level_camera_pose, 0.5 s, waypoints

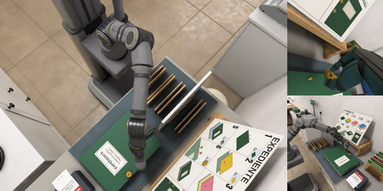R -20 881 -18, -13 98 -12, 14 -10 -99, 11, tips 11 21 105, 14 51 106, 6 38 53. Base. Camera 1833, 0 95 30, 100 0 0
R495720246487598488514490401011t500500500i500500500m500500500 B500500500

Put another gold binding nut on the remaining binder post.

R498721247498598483573490433000t502516496i502485495
